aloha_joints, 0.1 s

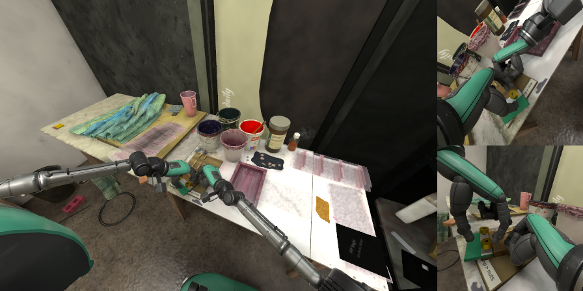R joints 33 -3 -60 61 65 -3 -12, 480 250 36, 11 72 -69, 78 37 51, 0, tips 21 44 80, 19 40 121, 6 44 75, -10 40 66, -22 38 60. L joints 29 80 -53 115 67 -29 -1, 422 273 59, 1 -1 -100, -80 60 -1, 33, tips 15 -23 124, 23 -71 125, 6 -71 125, -10 -40 66, -21 -39 59. Torso joints 239. Base. Camera 138 25 596, 69 23 -69, 29 -96 -4
[0.505, 1.388, -0.927, 2.003, 1.175, -0.506, -0.022, 0.35, 0.015, -0.023, 0.124, 0.023, -0.071, 0.125, 0.006, -0.071, 0.125, -0.010, -0.040, 0.066, -0.021, -0.039, 0.059, 0.584, -0.050, -1.040, 1.069, 1.130, -0.054, -0.207, 0.00, 0.021, 0.044, 0.080, 0.019, 0.040, 0.121, 0.006, 0.044, 0.075, -0.010, 0.040, 0.066, -0.022, 0.038, 0.060, 0.239, 0.000, 0.000, 0.000]

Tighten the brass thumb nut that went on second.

[0.346, 1.363, -0.784, 2.082, 0.736, -0.600, 0.577, 0.35, 0.015, -0.023, 0.124, 0.023, -0.071, 0.125, 0.006, -0.071, 0.125, -0.010, -0.041, 0.065, -0.021, -0.039, 0.060, 0.602, -0.047, -1.075, 1.040, 1.153, -0.037, -0.203, 0.00, 0.021, 0.044, 0.080, 0.019, 0.038, 0.120, 0.006, 0.044, 0.075, -0.010, 0.040, 0.067, -0.022, 0.039, 0.061, 0.239, 0.000, 0.000, 0.000]
